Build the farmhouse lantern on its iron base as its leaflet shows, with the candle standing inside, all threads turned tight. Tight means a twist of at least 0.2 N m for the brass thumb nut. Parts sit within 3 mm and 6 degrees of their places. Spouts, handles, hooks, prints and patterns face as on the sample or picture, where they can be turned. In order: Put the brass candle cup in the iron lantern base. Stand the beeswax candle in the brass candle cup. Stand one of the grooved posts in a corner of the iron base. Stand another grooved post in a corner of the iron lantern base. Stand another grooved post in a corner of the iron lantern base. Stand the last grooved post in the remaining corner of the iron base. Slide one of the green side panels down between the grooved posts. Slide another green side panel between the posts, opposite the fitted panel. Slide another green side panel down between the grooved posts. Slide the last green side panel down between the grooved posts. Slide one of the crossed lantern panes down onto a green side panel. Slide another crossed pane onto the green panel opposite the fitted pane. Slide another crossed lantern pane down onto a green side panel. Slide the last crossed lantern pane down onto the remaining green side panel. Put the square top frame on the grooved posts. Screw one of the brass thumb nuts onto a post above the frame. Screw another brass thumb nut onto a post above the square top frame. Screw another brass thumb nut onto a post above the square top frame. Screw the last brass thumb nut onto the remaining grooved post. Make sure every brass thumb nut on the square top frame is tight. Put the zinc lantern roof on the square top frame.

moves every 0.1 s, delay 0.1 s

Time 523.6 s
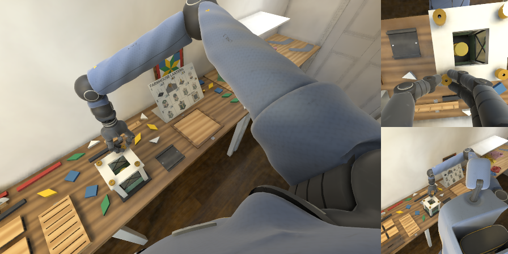C551 R414672356499600499418499443012t500483676i515515677m485519678e508540386

R499499499500508500500
R499499499500507500500t500528486i500483493m500474489
R499499499500505499500
R499499500500503499500
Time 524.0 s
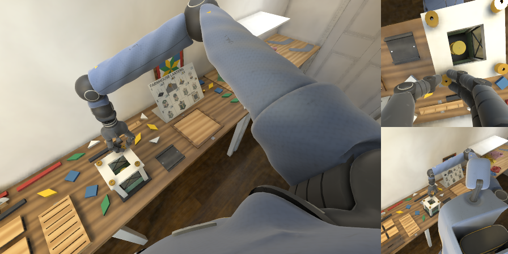C551 R414672355498600499412498453011t500483675i515513677m485520678e509541387

R499499500501503500500
R499499500501503500500
R499499500500503499500
R499499500500505499500i500486493m500473488
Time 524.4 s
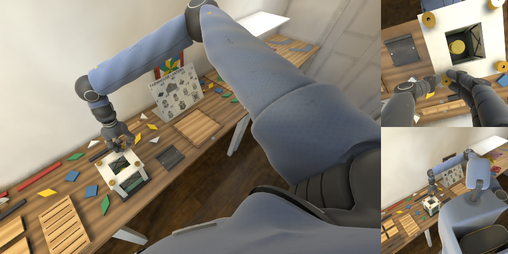C551 R414672355498600500410499456010t500483675i515512677m485520678e509542387

R499499500500508500500
R499499500500509500500
R499499500501508500500e500501500
R499499500501506499500
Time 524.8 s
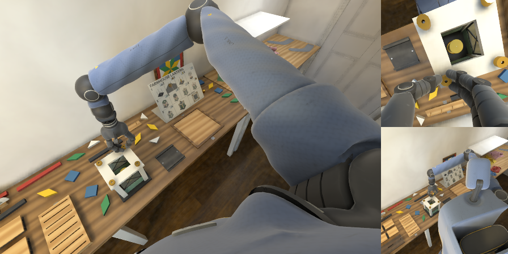C551 R414672355498600499406498465010t500484675i515512676m485520678e509543387

R499499500500505499500
hold
R499499501500503500500
R499499500500504500500
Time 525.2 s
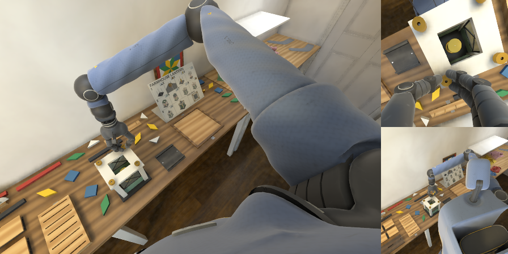C551 R414671355499600500404499470010t500484675i515511676m485520678e509542387

R499499500500504499500
R499499500500504499500
Ri500488494m500471487
R499499500500503500500
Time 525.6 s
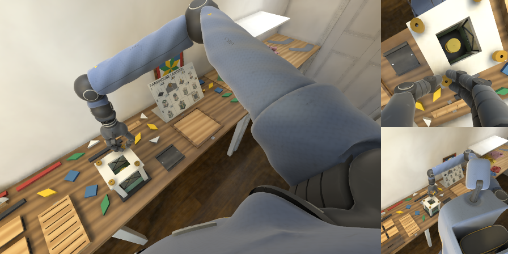C551 R414671355499600500403499475009t500484675i515511676m485520678e509543387

R499499500500504500500
R499499500500504499500
R500499499500499500500
hold
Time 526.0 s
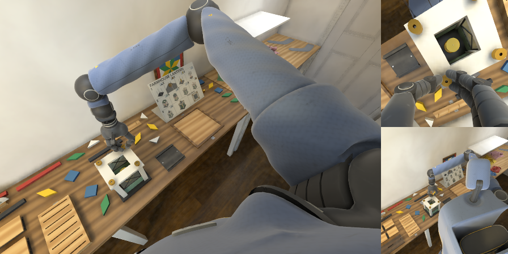C551 R414671355498600500402498478009t500484675i515511676m485521678e509543387

hold
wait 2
Rt500516493i500493497m500481493
Rt500503499i500499499m500497499
Rt500499500i500501500m500501500
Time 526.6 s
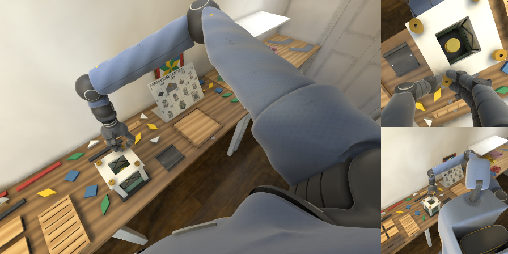C551 R414671355498600500403498476010t500484675i515512676m485521678e510543387

R499499499t500498500i500502500m500502500
Rt500497500i500503500m500502500
Rt500493500i500508500m500505500
Rt500491501i500511501m500505500
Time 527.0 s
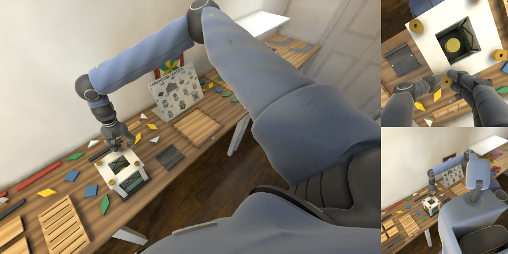C551 R414671355498600500403498476016t500481676i515516677m485524678e510543387

Rt500492501i500511501m500505500
Rt500493501i500505501
Rt500497501m500498500
R499495498t500501500i500499500
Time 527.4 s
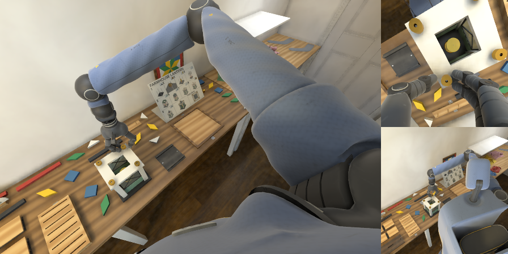C551 R414671355498600500403498476032t500472676i515526678m485529678e510543387

R499485497i500499500m500497500
R493478493500494500500m500498500
R481480483501483499500
R469485473501473498500e461484485
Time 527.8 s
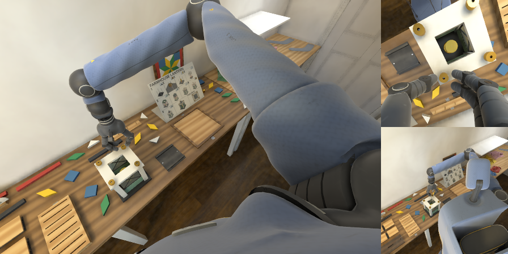C551 R413665354498600499404498473030t500473676i515525678m485526678e510540387

R462490467500467498500e453484480
R462495467500466499500e455489479
R465499470500469500500e460495480
R472502475500475500500e466499482
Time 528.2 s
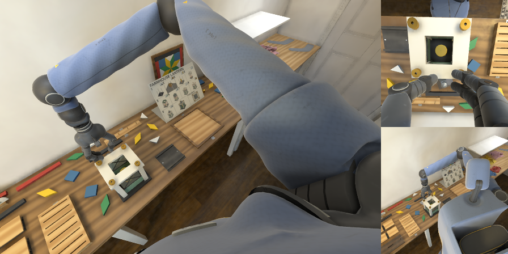C551 R399661341500600500426500433030t500473676i515525678m485525678e491533379

R483508484500484500500e479503489
R493510492500492500500
R498505497
hold
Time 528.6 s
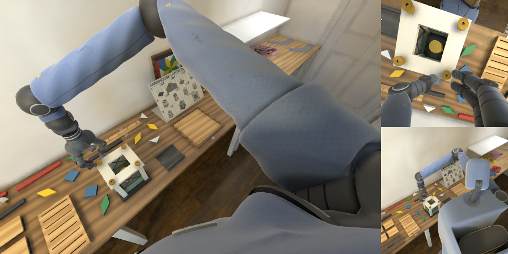C551 R391664334501600500447500415030t500473676i515525678m485525678e480533373

hold
R500499498
hold
hold
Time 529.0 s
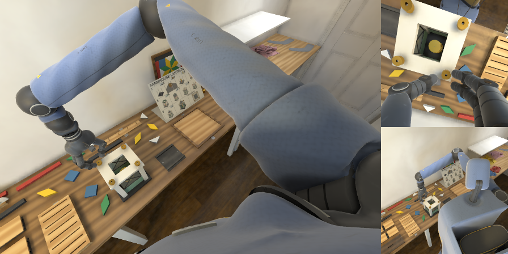C551 R390665334501600500447500415030t500473676i515525678m485525678e480533373

R500505498501499501500
R501510497
R501512497
R500510498
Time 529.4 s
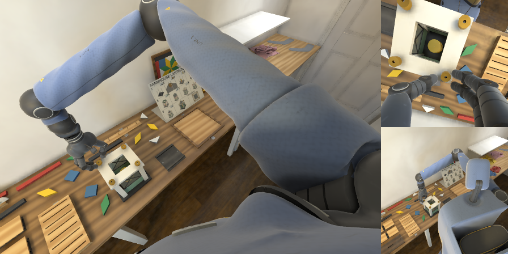C551 R390668334500600500448500415030t500473676i515525678m485525678e480535373

R500506499
hold
hold
hold
Rt500505500i500496500m500495500
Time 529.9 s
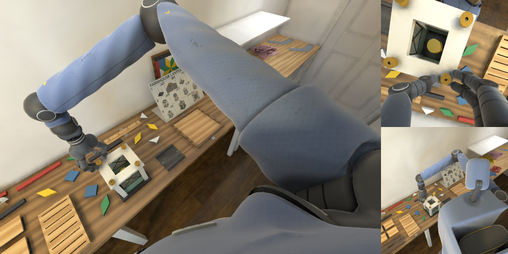C551 R391670333500600500448500415030t500473676i515525678m485525678e480537373

R500500499
Rt500505500i500495500m500495500
R500500499t500505500i500496500m500495500
Rt500505500i500495500m500495500
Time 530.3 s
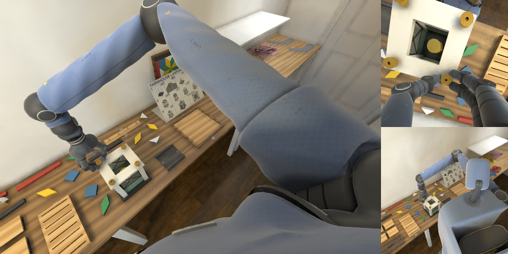C551 R391671334500600500448500415020t500479676i515521678m485521678e480537373

Rt500499500i500499500m500499500
Rt500510496i500492497m500491497
R500500499500504500500t500521490i500484493m500483493
R500500499500507500500t500529485i500477490m500477489
R500499499500508500500
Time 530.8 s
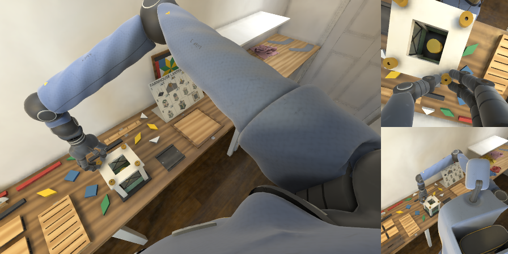C551 R391671334500600500446500416014t500482676i515519677m485518678e480538374

R500498499500509500500m500478490
R499498498500509500500m500478491
R499498498500508500500t500526487i500478491
R500498498501508500500
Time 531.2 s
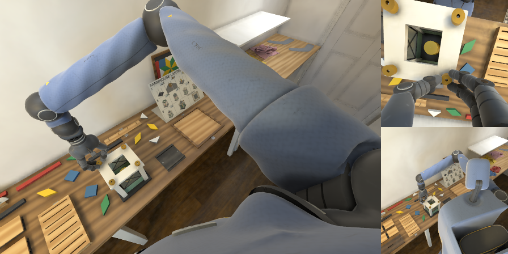C551 R391671334500600500437500423012t500483675i515518677m485517677e481540374

R500498498501509500500
R499498499500509500500
R499498499500508500500e501502501
R499498499500508500500
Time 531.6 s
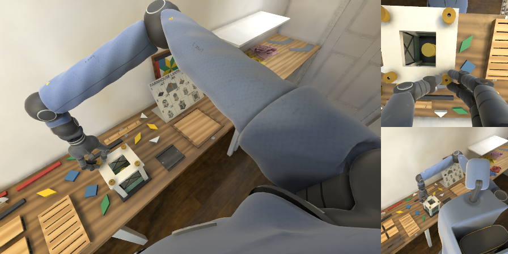C551 R391671333500600500426500433011t500483675i515516677m485516677e481542375

R499498499500509500500
R499498499501509500500
R499498499501509500500
R499498499500507500500i500482492
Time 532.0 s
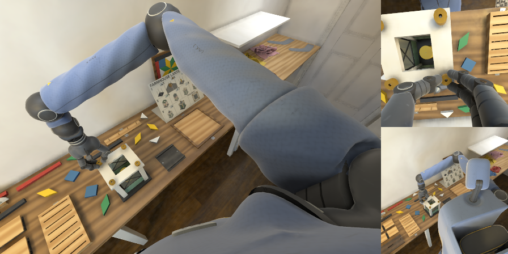C551 R391671333500600500418500442010t500483675i515515677m485517677e481543375

R499498500500504500500
R499498500500503500500
R499498500500504500500
R499498500500504500500
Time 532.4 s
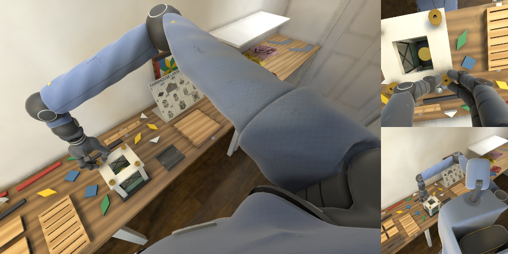C551 R391671333499600500415499448010t500483675i515515677m485517677e482544375

R499498500501504500500
R500499499500500500500
hold
hold
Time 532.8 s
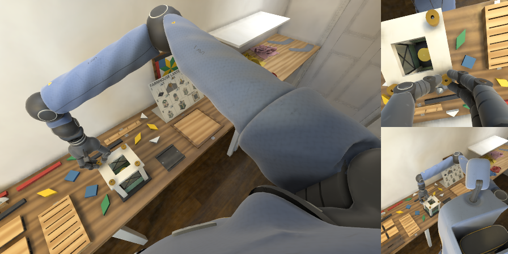C551 R391671333499600500413499450010t500483675i515515677m485517677e482545376

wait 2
Rt500524488i500485493m500479491
Rt500511496i500493498m500490497
Rt500499500i500501500m500500501
Rt500498500i500502500m500501500
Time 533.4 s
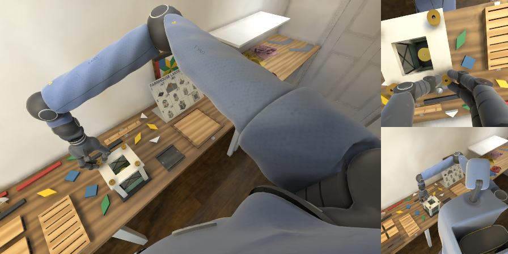C551 R391671333499600500414499449012t500483675i515515677m485518678e483545376

Rt500497500i500503500m500502500
Rt500497499i500503499m500503499
Rt500490500i500511500m500510499
Rt500490501i500514501m500513500
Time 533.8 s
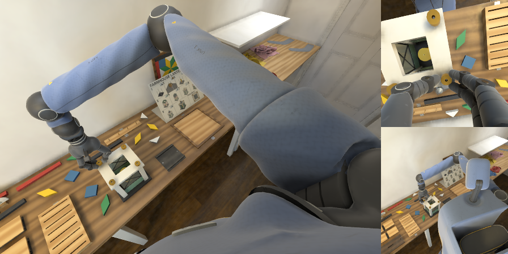C551 R391671333499600500413499450019t500479675i515519677m485521678e483545376

Rt500492501m500509500
Rt500496501i500504501m500503501
R499499498t500497501
R499491499500499500500t500497501
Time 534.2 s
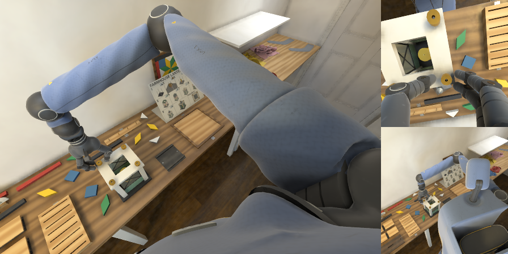C551 R391671333499600500413499450039t500470676i515531678m485531678e483545376

R498480501500498500500t500497501
R492477513500488500500t500499500
R483481529501475500500
R478490538500466499500t500501500e490479492
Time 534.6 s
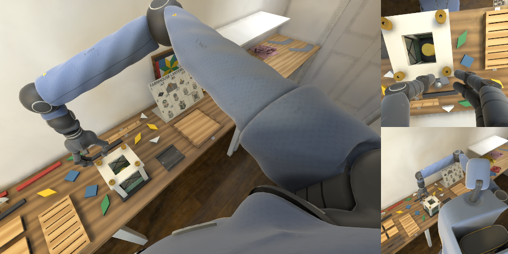C551 R389664338499600500421499439041t500467677i515531678m485531678e483540376

R476497541500463499500e487482490
R479506537501462500500e484491489
R483514530501462500500e485498490
R488526521501462500500e482505489
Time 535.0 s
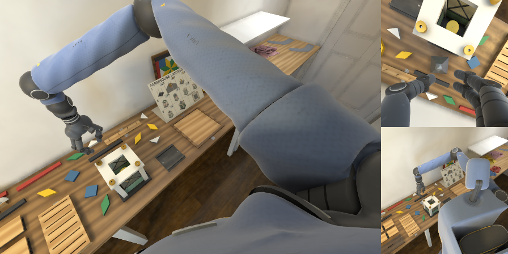C551 R379665355501600500466500406040t500468677i515531678m485531678e478532371

R492537513501462501500e482513490
R496543507501465501500e485518492
R498544503501469500500e488531495
R500538501501479500500e494535499
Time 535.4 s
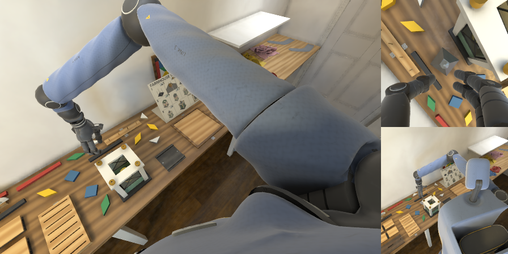C551 R376681361501600500520500402040t500468677i515531678m485531678e470536367

R501529499500491501500e499533501
R501516498500497501500e502522502
R501506498e501512501
hold
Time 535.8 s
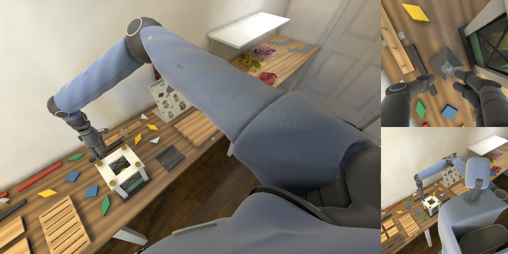C551 R376693361500600500534500406040t500468677i515531678m485531678e469549367

hold
hold
hold
R505506500
R509514501
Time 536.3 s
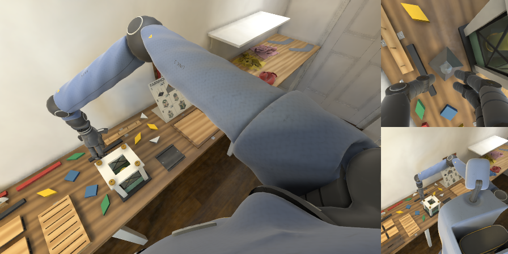C551 R376692361500600500534500406040t500468677i515531678m485531678e469548367

R508520501
R504523500
R502521499
R500515498
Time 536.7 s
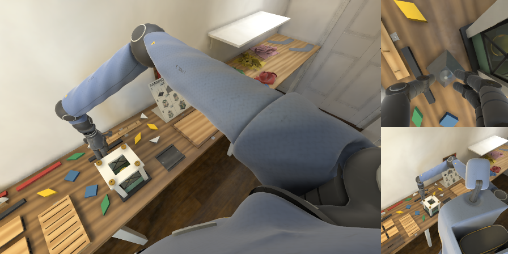C551 R379701362500600500534500406040t500468677i515531678m485531678e470554368

R500507498
hold
hold
hold
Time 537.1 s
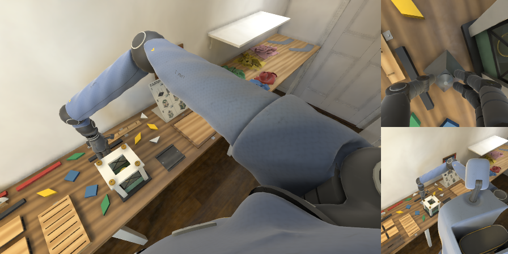C551 R379705362500600500534500406040t500468677i515531678m485531678e470558367

Rt500505500i500496500m500495500
R499499499t500506500i500495500m500494500
Rt500506500i500495500m500494500
Rt500506500i500495500m500494500
Rt500506500i500495500m500494500
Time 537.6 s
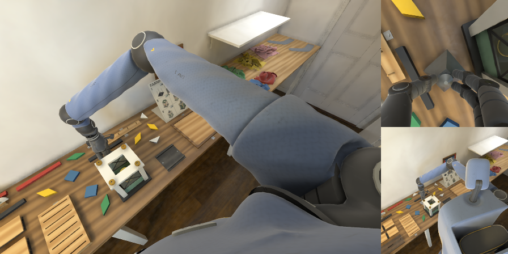C551 R379705362500600500534500406030t500474677i515526678m485526678e470558367

Rt500506500i500495500m500494500
Rt500506500i500495500m500494500
Rt500500499i500495500m500494500
Rt500502499i500499499m500498499
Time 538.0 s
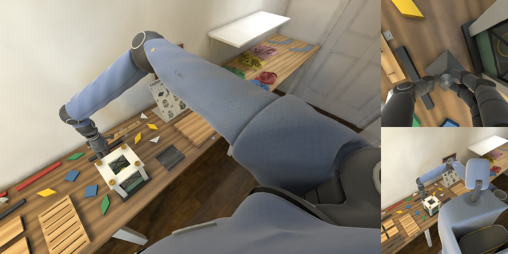C551 R379705362500600500534500406018t500480677i515521678m485519679e470558367

Rt500507497i500497498m500496498
Rt500512496i500495498m500494497
Rt500514495i500492497m500491496
R500497499t500512496m500491497
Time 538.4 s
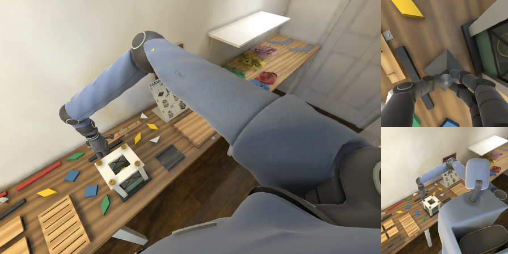C551 R379705362500600500534500406016t500481676i515520678m485518678e470558367

R500488499i500491497
R500476499
R500463499500502500500
R501454499500504499500e504470503
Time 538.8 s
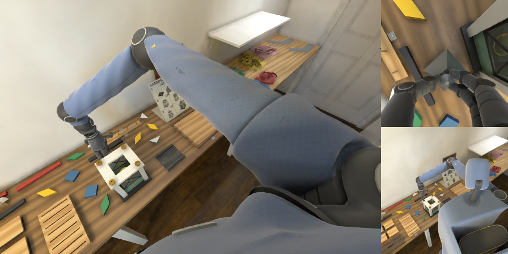C551 R379702362500600500534500406014t500483676i515520677m485518678e471554368

R500447499500505499500e503466501
R499443498499506499500e508466503
R499440498499506500500e510467503
R503439497499507499500e511465502
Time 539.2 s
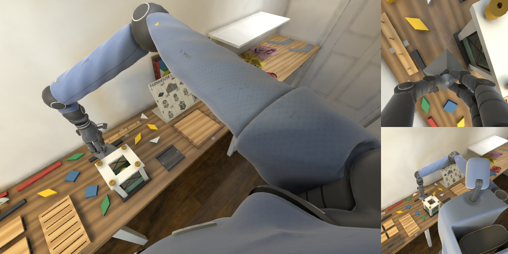C551 R379682362500600500528500404014t500483676i515520677m485518678e475540370

R511442490499508499500
R521450481499508499500
R533467471499508499500
R542483464499508499500e529490513
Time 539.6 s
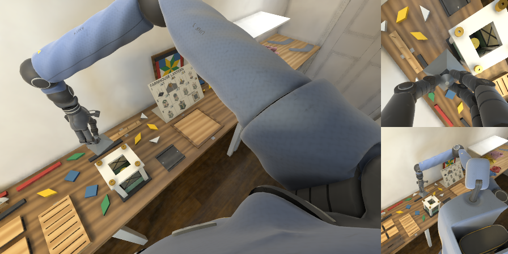C551 R384654358500600499516499401014t500483676i515520677m485518678e483524373

R545495461498508498500
R544499461498507498500
R540504465499506499500
R533507470499505499500e515508508
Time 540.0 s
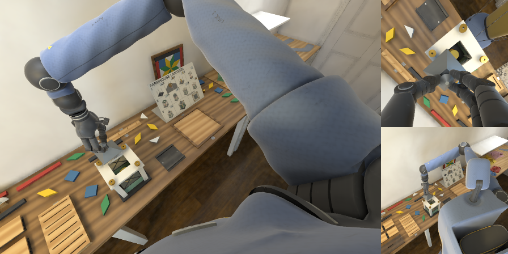C551 R403650342501600498504498400014t500483676i515520677m485518678e495521379

R521513480e507509505
R509516490499501499500
R502511496
R500503498499500499500
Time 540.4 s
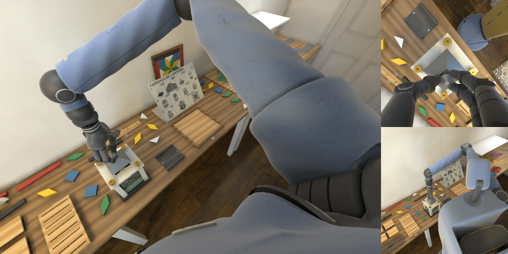C551 R413655334501600497499497400014t500483676i515520677m485518678e499525381

hold
hold
R500500498
R499502498500500502500
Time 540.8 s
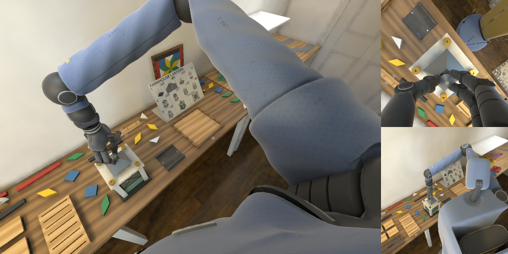C551 R413656334502600496499496400014t500483676i515520677m485518678e499526381

R499504499501500503500
R500505500501501503500
R500505499500501502500
R500504499500500502500
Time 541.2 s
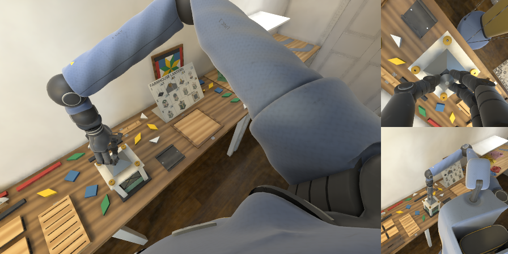C551 R413658334498600497499497400014t500483676i515520677m485518678e501528382

R500504498
R500505498
R499505498
R499504498
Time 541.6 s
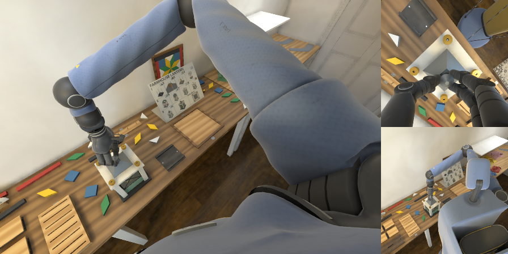C551 R413661334496600497499497400014t500483676i515520677m485518678e502530383

R500498498
hold
hold
Rm500490496
hold
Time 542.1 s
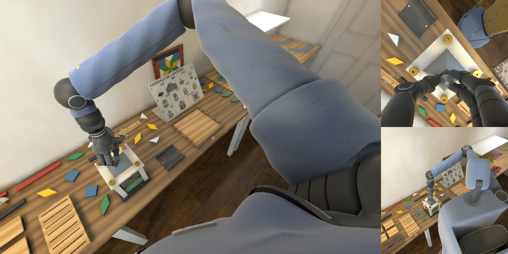C551 R413661334496600497499497400014t500483676i515519677m485518678e502530383

hold
Rt500508497i500494499m500493498
Rt500503499i500498499m500498499
Rt500499500i500501500m500501500
Rt500498500i500502500m500503500
Rt500497500i500504500m500504500
Rt500496500i500505500m500504500
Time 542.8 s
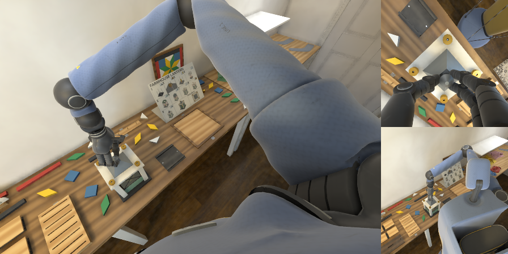C551 R413661334497600497499497400017t500481677i515520677m485519678e502530383

R499499499t500487500i500512500m500511500
Rt500489500i500509501
Rt500493500i500504501m500506500
Rm500502500
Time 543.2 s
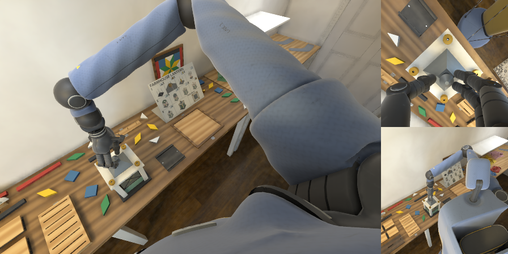C551 R413661334496600497499497400039t500469677i515531678m485530678e502530383

R500498498
R500490498
R500479499
R499467499
R499460498
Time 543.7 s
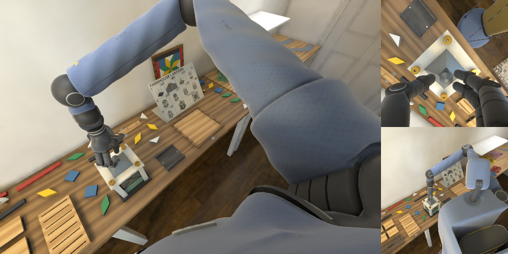C551 R413657334496600497499497400040t500468677i515530678m485530678e503528383

R499458498e507472496
R499460498e508472496
R499468499
R499478499
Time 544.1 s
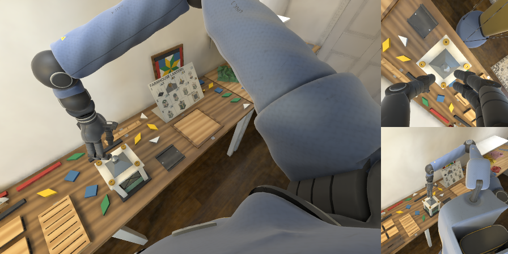C551 R413639334496600497499497400040t500468677i515530678m485530678e506516382

R499489499
hold
hold
R500499498
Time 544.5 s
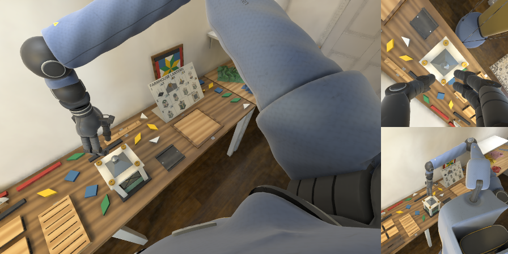C551 R413634334496600497499497400040t500468677i515530678m485530678e507512381

hold
hold
hold
hold
